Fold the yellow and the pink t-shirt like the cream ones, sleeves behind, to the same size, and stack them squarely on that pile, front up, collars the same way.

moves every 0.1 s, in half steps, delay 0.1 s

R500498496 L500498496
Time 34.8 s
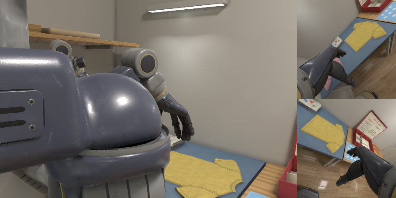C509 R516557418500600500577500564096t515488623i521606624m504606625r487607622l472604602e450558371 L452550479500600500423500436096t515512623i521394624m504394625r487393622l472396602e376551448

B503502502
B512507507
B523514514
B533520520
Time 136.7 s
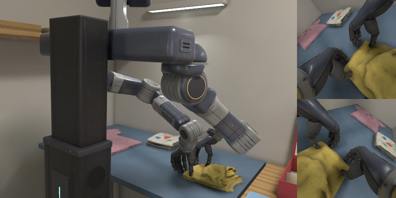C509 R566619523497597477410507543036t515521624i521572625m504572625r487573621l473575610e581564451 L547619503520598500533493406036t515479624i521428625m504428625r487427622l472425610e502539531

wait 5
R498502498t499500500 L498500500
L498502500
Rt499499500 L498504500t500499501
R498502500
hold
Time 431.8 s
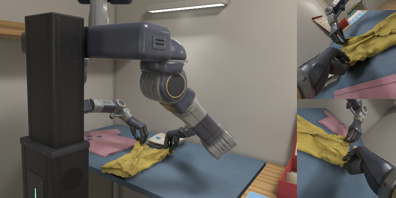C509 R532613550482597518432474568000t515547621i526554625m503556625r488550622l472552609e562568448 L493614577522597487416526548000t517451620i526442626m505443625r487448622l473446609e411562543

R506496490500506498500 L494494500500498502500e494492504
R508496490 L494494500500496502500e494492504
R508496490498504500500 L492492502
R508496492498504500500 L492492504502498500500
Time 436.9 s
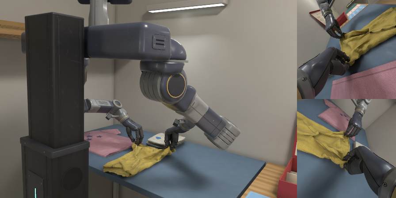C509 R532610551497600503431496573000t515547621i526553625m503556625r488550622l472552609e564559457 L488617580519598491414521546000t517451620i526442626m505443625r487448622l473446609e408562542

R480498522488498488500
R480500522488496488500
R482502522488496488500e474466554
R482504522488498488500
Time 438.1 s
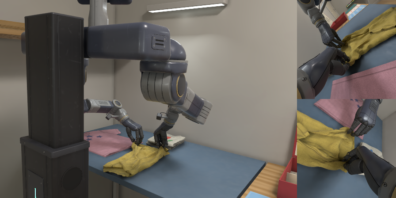C509 R523616562517597483430524567000t515547621i526553625m503556625r488550622l472552609e548548480 L488617580519598491414521546000t517451620i526442626m505443625r487448622l473446609e408562542

hold
hold
R500500498504500504500t504523488i494485493m502491496l500501500
R496500500508500508500t502510495i494492496m501496498r500504500l500504500
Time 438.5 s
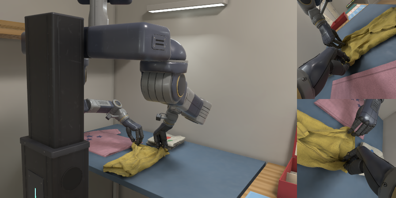C509 R523616562516598485430522568000t514547621i525554625m504556625r488550622l472552609e548549479 L488617580519598491414521546000t517451620i526442626m505443625r487448622l473446609e408562542

R496498502508500510500t501491502i496504500m501504500r500508500l500512500
R496496502508500510500t501488503i498504500m500502500l500509500
R496498502510500508500t503479503i498511500m501508500r500512500l500510500
R494500500510500508500t501487502i499507500m500504500r500506500l501504500
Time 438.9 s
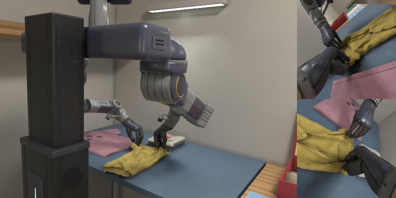C509 R522616563510599490429514569009t515535624i522559625m504560625r488559622l472562609e550551477 L488617580519598491414521546000t517451620i526442626m505443625r487448622l473446609e408562542

R494498500508500510500t500490500i499509500m500508500r500509500l501508500
R496496502508500510500t500497500i500503500m500503500r500505500l500505500
R498498502510500508500t500496500i500505500m500506500r500507500l500507500
R496498502510500508500
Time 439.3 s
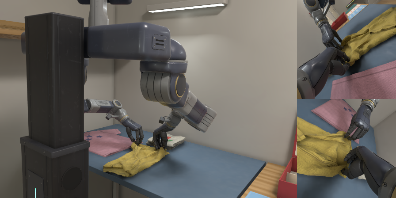C509 R521616564503600497428504570026t515526624i521567625m504567625r488568622l472570609e551554474 L488617580519598491414521546000t517451620i526442626m505443625r487448622l473446609e408562542

R496498500508500510500t500497500i500503500r500503500
R496498500508500508500
R494498504506500504500
R492496506
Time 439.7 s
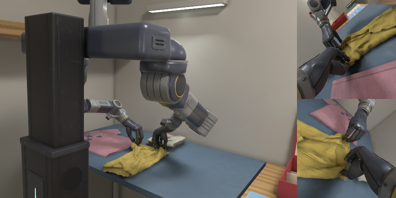C509 R519616566497600503428496569032t515523624i521570625m504570625r488571622l473572609e551557472 L488617580519598491414521546000t517451620i526442626m505443625r487448622l473446609e408562542

R492496506
R494496506t500498500i500502500m500502500r500502500l500502500
R496488502
R500476498502502502500r500502500l500502500e510488500
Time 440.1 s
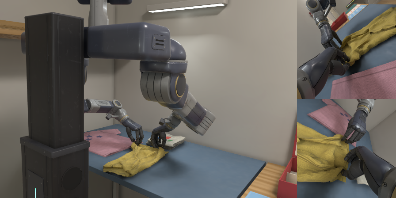C509 R518615567497600503428496569034t515522624i521571625m504571625r488572622l473574609e550556474 L488617580519598491414521546000t517451620i526442626m505443625r487448622l473446609e408562542

R502466496502504504500
R502460496502504504500
R502464494504504504500
R504472492506506504500
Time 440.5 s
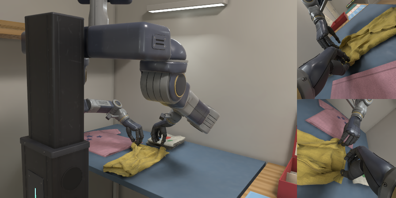C509 R518607567495600505430493571035t515522624i521572625m504572625r488573622l473575609e554554472 L488617580519598491414521546000t517451620i526442626m505443625r487448622l473446609e408562542

R510478488506506504500
R516480482506506504500
R522482476506506506500
R528484470504504506500
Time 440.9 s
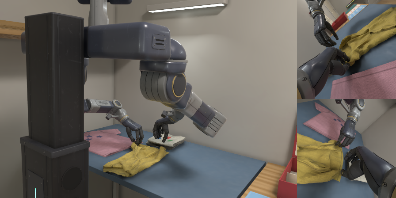C509 R521603564491599510434487574036t515522624i521572625m504572625r488573622l473575609e559557465 L488617580519598491414521546000t517451620i526442626m505443625r487448622l473446609e408562542

R534486464504504504500
R538490460506506504500e528514452
R542492458506506504500
R542494458504504504500
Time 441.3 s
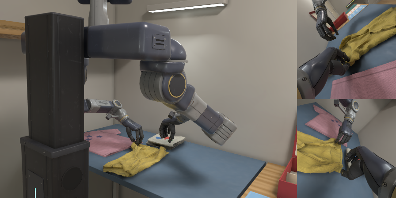C509 R530601556489598514438482576036t515522624i521572625m504572625r488573622l473575609e565560454 L488617580519598491414521546000t517451620i526442626m505443625r487448622l473446609e408562542

R534496464504502504500
R524498474502502504500
R514498486
hold
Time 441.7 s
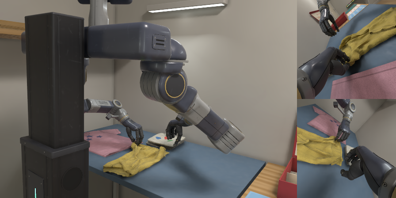C509 R536600551487598516440479577036t515522624i521572625m504572625r488573622l473575609e567563448 L488617580519598491414521546000t517451620i526442626m505443625r487448622l473446609e408562542

hold
hold
L502490496
L504482496500500502500
L508478494502500504500
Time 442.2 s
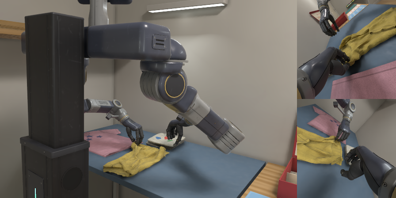C509 R536600551487598516440479577036t515522624i521572625m504572625r488573622l473575609e567563448 L488616579518598491413521546000t517451620i526442626m505443625r487448622l473446609e407562543

L514480492504500506500
L516484492506500510500
L520484492506500510500e508480516
L524486490506498512500e512478518
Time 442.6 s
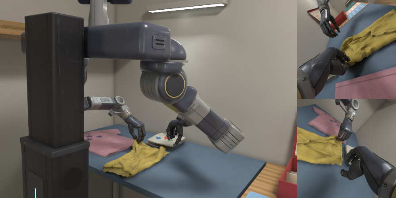C509 R536600551487598516440479577036t515522624i521572625m504572625r488573622l473575609e567563448 L491612578513599494413514546000t517451620i526442626m505443625r487448622l473446609e408559545

L524488490506498514500e516480518
L526492488506500514500e520482516
L528494488508500514500e524480518
L530496488508498514500
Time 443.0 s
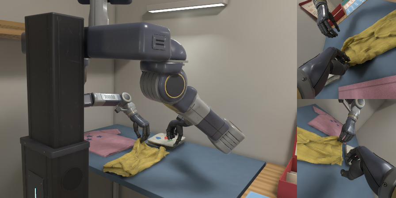C509 R536600551487598516440479577036t515522624i521572625m504572625r488573622l473575609e567563448 L496610577502600498411503546000t517451620i526442626m505443625r487448622l473446609e412554549

L528500488508498514500
L526502488508498514500
L526502490508498512500
L524506490506500512500
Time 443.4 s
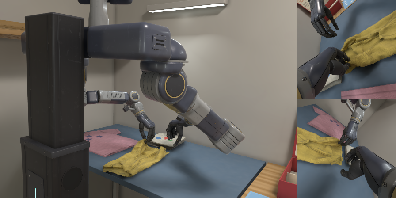C509 R536600551487598516440479577036t515522624i521572625m504572625r488573622l473575609e567563448 L502611575491599504411490544000t517451620i526442626m505443625r487448622l473446609e418551552

L520508490506500510500
L516510492506498508500
L512514494504500508500
L508516494502500506500
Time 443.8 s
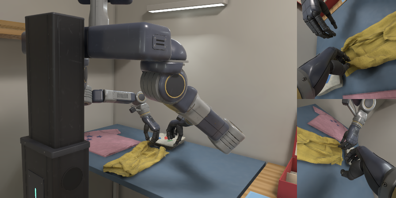C509 R536600551487598516440479577036t515522624i521572625m504572625r488573622l473575609e567563448 L506614574483598508412481544000t517451620i526442626m505443625r487448622l473446609e424550553

L504516496
L502510496
hold
hold
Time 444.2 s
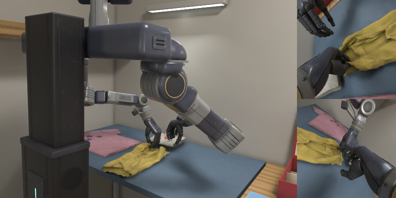C509 R536600551487598516440479577036t515522624i521572625m504572625r488573622l473575609e567563448 L507616573481598509412480543000t517451620i526442626m505443625r487448622l473446609e425550553

hold
L502498496498500496500
L504498494498500492500t501486493i494515494m500506497r500498500l499498500
L506500494496500490500t499504501i495505498m499499499r500492500l499492500
L506500494496500490500t498515504i497500499m499497500l501494499
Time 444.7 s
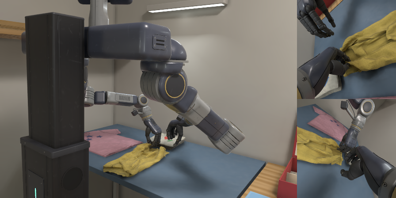C509 R536600551487598516440479577036t515522624i521572625m504572625r488573622l473575609e567563448 L508616573485599507411484543000t516451620i524441626m504443625r487447622l472445609e424552552

L506500494496500492500t499522504i498493499m500491500r501492499l500492500
L506498494496500492500t500518504i498495500m500495501r500496500l500495500
L506498494496500490500t500513501i499491500m500492500r500492500l500491500e498504498
L506498494496500490500t500504500i500496500m500497500r500494500l500494500
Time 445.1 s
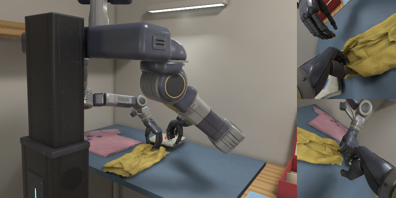C509 R536600551487598516440479577036t515522624i521572625m504572625r488573622l473575609e567563448 L510616572492600504411491544020t515471625i521437625m504436625r488438621l472436609e423554551

L504498494496500490500t500504500i501494500m500495500r500493500l500492500
L506498494496500490500t500502500l500496500
L506498494496498492500t500503500m500497500r500497500l500496500
L506498492496498492500r500498500
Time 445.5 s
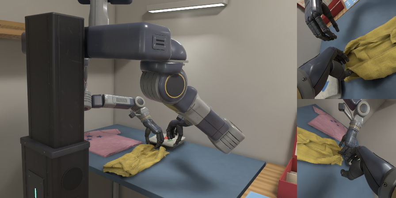C509 R536600551487598516440479577036t515522624i521572625m504572625r488573622l473575609e567563448 L512616571500600500410500544030t515476624i521430625m504431625r488430622l472428609e422556550

L508498492496500494500t500501500l500499500
L510498494
L510498494
L510496494t500502500i500498500m500498500r500498500l500498500
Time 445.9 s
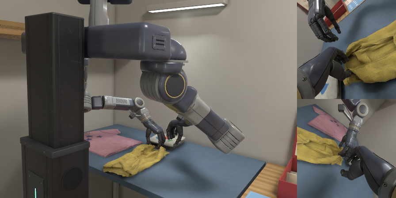C509 R536600551487598516440479577036t515522624i521572625m504572625r488573622l473575609e567563448 L514616570503600498410504544032t515477624i521430625m504430625r488429622l472427609e423557549

L504488494
L500478496500500498500
L498466500500500496500
L498460500498500496500
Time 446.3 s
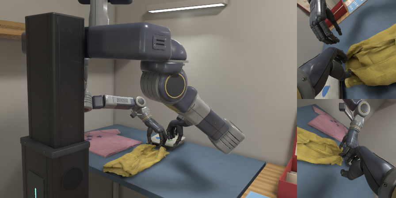C509 R536600551487598516440479577036t515522624i521572625m504572625r488573622l473575609e567563448 L515613569504600498410504544036t515479624i521428625m504428625r487427622l472425609e422556550

L498464498498500496500
L496472500498500494500
L490478506498498494500e488494502
L482480508496498494500
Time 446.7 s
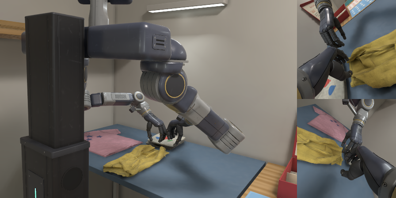C509 R536600551487598516440479577036t515522624i521572625m504572625r488573622l473575609e567563448 L514606570508600497410509543036t515479624i521428625m504428625r487427622l472425609e419555550

L474482514496498494500
L470484518496498492500
L462486524498498492500
L456488528498498494500
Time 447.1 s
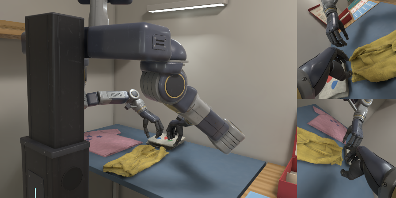C509 R536600551487598516440479577036t515522624i521572625m504572625r488573622l473575609e567563448 L507602575514599494410515541036t515479624i521428625m504428625r487427622l472425609e414556548

L454492530496498494500e480496496
L454494528
L462496524498500496500
L472496516498500496500
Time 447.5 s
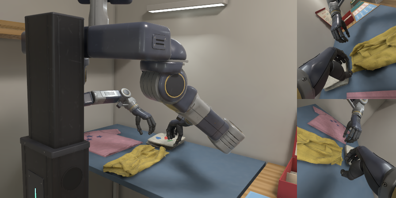C509 R536600551487598516440479577036t515522624i521572625m504572625r488573622l473575609e567563448 L498600580518598492410519540036t515479624i521428625m504428625r487427622l472425609e410556547

L484498508
hold
hold
hold
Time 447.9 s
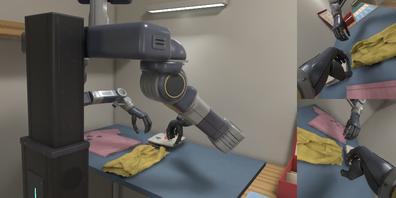C509 R536600551487598516440479577036t515522624i521572625m504572625r488573622l473575609e567563448 L496600582519598492411521540036t515479624i521428625m504428625r487427622l472425609e409556547

R496502500t500501500i500501500r500499500l500499500 L502500496t500498500r500501500l500501500
R492504504500498498500t500505500i500498500m500499500 L502502496t500499500i500501500m500501500
R490508510498496498500t500500501i500501500m500501500 L502504496502502502500
R488512514498496498500t500504500i500498500m500499500 L504504496502504502500
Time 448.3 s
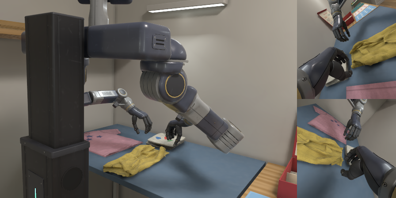C509 R534602553487598515438480576032t515524624i521571625m504572625r488572622l472574609e566562450 L496601582518598492411520541034t515478624i521429625m504428625r488428622l472426609e409556547

R486514514498494496500t500498500i500500501 L504504494500504502500
R486514514498494496500m500499500 L504506494500502502500
R486516514498494496500 L504506494502504502500
R488518512498494496500 L504506494502504502500
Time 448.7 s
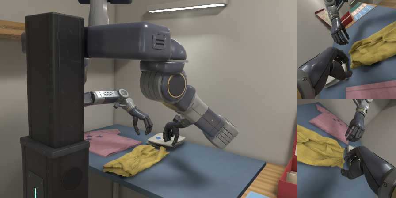C509 R531605556489599513434483574034t515523624i521571626m504571625r488572622l472574609e563561456 L497603581517598492412518543034t515478624i521429625m504429625r488428622l472426609e411556548

R490520508498494498500i500500499 L504504494502504502500
R490520506498494498500 L504504494502504502500
R490520506 L504506494
R490522504e492498512 L504506494502502502500
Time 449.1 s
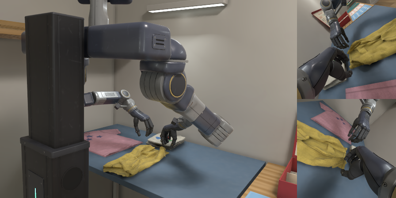C509 R529610559490599511431486571034t515522624i521571625m504571625r488572622l472574609e560561460 L498604581515599493413517545034t515478624i521429625m504429625r488428622l472426609e412556548

R492524502 L504506494502504504500
R494524502 L506504494
R494524502500500500500 L506504494500504502500
R496522500 L504504496502504502500
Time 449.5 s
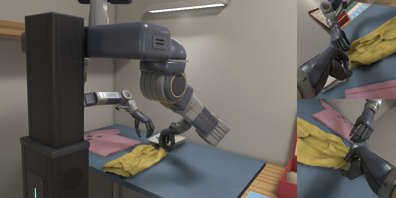C509 R527616560490599510431486571034t515522624i521571625m504571625r488572622l472574609e558562461 L499606580513599493414515548034t515478624i521429625m504429625r488428622l472426609e414556549

R496516500 L502502496
R498510500 L502502496
R500504498 L500500496
hold
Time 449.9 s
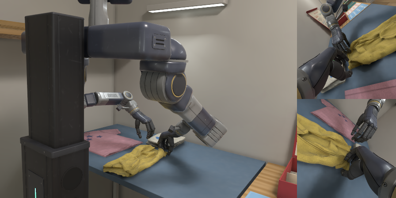C509 R527619560490599510431486571034t515522624i521571625m504571625r488572622l472574609e557563462 L499607580512599494414514549034t515478624i521429625m504429625r488428622l472426609e415556549

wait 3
R500500496
hold
R500502498
hold
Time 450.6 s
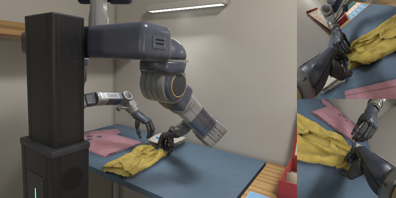C509 R527619560490599510431486571034t515522624i521571625m504571625r488572622l472574609e557563462 L499607580512599494414514549034t515478624i521429625m504429625r488428622l472426609e415556549

hold
R498500496
hold
R500502498
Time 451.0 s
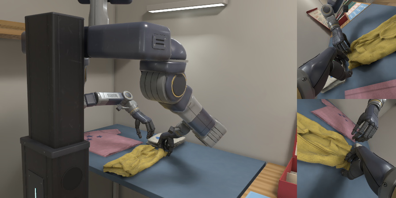C509 R527620560490599510431486571034t515522624i521571625m504571625r488572622l472574609e557563462 L499607580512599494414514549034t515478624i521429625m504429625r488428622l472426609e415556549

hold
hold
R498502498t500502500r500495500l500495500
R498504498t500508499i500497500m500498500
R498504498t501516497i500493499m500496499
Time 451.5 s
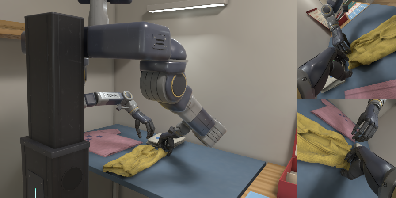C509 R527620560491599510431486571034t515522624i521571625m504571625r488570622l472571609e556563462 L499606580512599494414514549034t515478624i521429625m504429625r488428622l472426609e415556549

Rt502525493i500488497m500493498r500498500l500498500
R498500500t502522493i500487497m500493498r500497500l500497500
R498498500t502519493i500488497m500492499r500496500l500496500
R498500500t501510496m500494499r500495500l500495500
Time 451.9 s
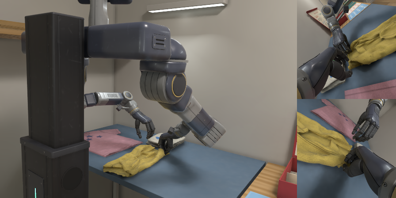C509 R526621561490599510431486571002t517545619i521560623m504564623r488566622l472567609e556563463 L499607580512599494414514549034t515478624i521429625m504429625r488428622l472426609e415556549

R498502498t501507497r500495500l500495500
R498500498t501506498i499491498m500497500r500495500l500495500
R498500498t500504499i499493498
R498502500t501508497i499490497m500497500
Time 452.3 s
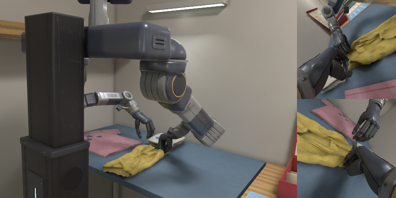C509 R526621561490599510431486571000t517546619i521560624m504558623r488559622l472561609e555563463 L499606580512599494414514549034t515478624i521429625m504429625r488428622l472426609e415556549

Rt501508497i500490497r500498500l500498500
R498502498t501511495i500488496m500497499r500498500
R498502500r500498500l500498500
R498504500t502518491i499484494m501496499
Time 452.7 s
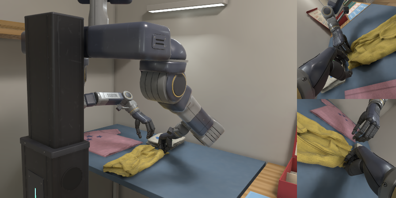C509 R526621562490599511431486571000t516546620i521560624m504556623r488557622l472559609e555563464 L499606580512599494414514549034t515478624i521429625m504429625r488428622l472426609e415556549

R498504498t503520490i499483494m501496499r500499500
Rr500499500l500499500
Rt503520489i498481493m500496499r500498500l500498500
R498504496t503520489m500496499r500498500
